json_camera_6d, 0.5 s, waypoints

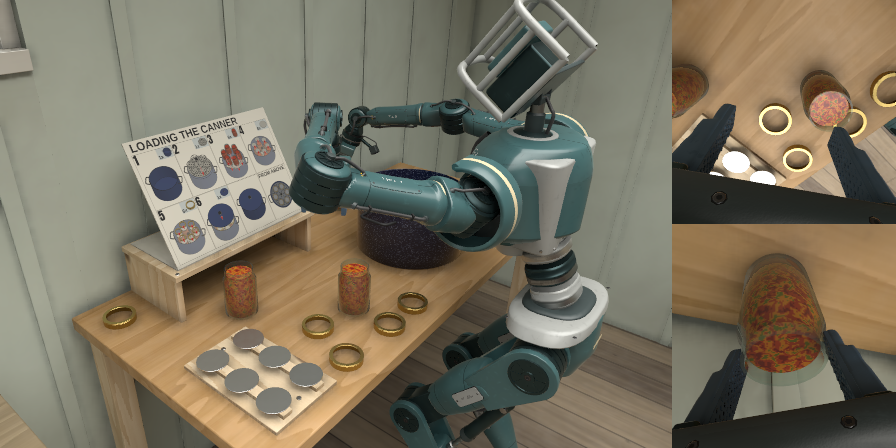R 4 -165 1759, -34 82 47, -15 44 -88, 66. L -27 -37 1210, -3 90 44, 99 8 -11, 80. Base. Camera 765, 1 -89 -45
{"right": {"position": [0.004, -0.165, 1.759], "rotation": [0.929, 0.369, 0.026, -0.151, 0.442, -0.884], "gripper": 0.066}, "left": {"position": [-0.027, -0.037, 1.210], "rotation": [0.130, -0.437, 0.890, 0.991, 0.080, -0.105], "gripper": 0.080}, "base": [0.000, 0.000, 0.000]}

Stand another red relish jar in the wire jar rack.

{"right": {"position": [0.034, -0.242, 1.662], "rotation": [0.860, 0.135, 0.492, 0.402, 0.415, -0.816], "gripper": 0.056}, "left": {"position": [-0.027, -0.037, 1.209], "rotation": [0.130, -0.438, 0.890, 0.991, 0.081, -0.105], "gripper": 0.080}, "base": [0.000, 0.000, 0.000]}
